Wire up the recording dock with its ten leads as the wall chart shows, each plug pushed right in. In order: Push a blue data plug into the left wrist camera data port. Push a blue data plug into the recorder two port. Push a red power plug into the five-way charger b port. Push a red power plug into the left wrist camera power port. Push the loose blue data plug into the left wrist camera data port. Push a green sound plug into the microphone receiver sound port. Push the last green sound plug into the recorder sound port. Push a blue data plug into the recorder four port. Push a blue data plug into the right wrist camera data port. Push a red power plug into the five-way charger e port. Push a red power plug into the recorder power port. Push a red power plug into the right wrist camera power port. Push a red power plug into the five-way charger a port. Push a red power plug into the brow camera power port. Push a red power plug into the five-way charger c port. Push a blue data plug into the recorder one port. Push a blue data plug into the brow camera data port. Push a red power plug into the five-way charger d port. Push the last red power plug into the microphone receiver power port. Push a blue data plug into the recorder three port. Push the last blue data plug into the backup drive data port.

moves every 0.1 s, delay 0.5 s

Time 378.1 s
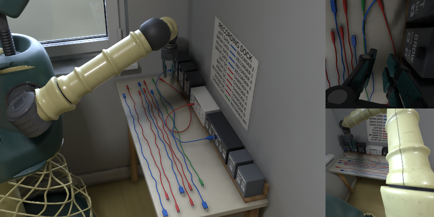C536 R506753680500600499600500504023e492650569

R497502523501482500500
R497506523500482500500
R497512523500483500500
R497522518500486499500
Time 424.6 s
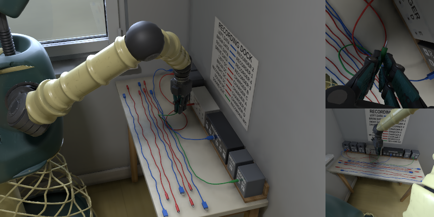C536 R519753600500600500579500439008e486627510

R519499449499514500500e488502468
R519500449499515499500e488502469
R518502451499515499500e489504472
R518505454499514500500e492505476
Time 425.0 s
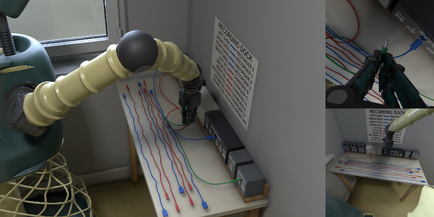C536 R528753578500600501563501422008e482627493

R516513465499511500500e499508486
R514523477499508500500
R511529487499506500500
R509529493499504499500
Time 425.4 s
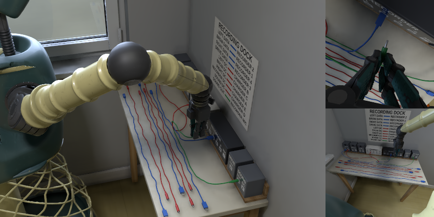C536 R536753556500600501544500410008e477628478

R509521498500502499500
R509511500e508510503
R508505501e505507501
R505501502e503503501
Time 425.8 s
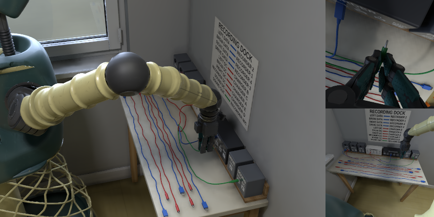C536 R542761542499600500530500405008e477632471

R502499502
hold
hold
hold
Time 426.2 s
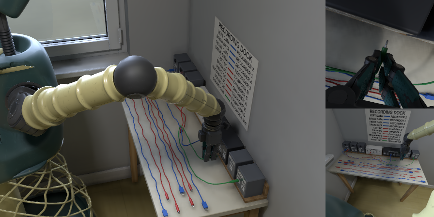C536 R546769541500600500527500404008e481636474

R500500500
hold
R502500501
R504501501500501500500
R505501502
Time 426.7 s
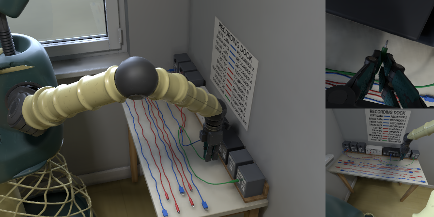C536 R547769542500600500527500404008e482637474

R505500502
R505499502
R505499502
R505500502
R506500502
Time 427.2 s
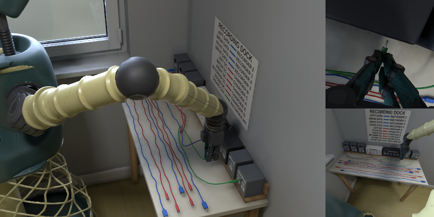C536 R549769542500600500526500404008e483637475

R506500502
R507500502
R507500502
R508501502
